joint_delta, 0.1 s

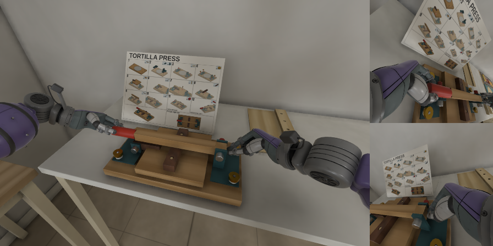R joints 100 51 -86 112 47 -30 98, 544 -23 97, 0 77 -64, 100 -1 0, 0, tips 13 41 124, 17 52 126, 6 44 67, -10 41 59. L joints 74 63 -43 60 128 -74 22, 544 352 94, -16 -94 -29, -86 -1 50, 23, tips 15 -27 124, 24 -65 125, 7 -66 125, -10 -43 56. Torso joints 409. Base. Camera 179 21 444, 78 20 -59, 25 -97 0

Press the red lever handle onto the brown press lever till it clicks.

R506505498502510501494500t502504498i501496499m500500501r500500501 L502500500494499496497485t502477492i499511497m499512495r500500500 B500500500
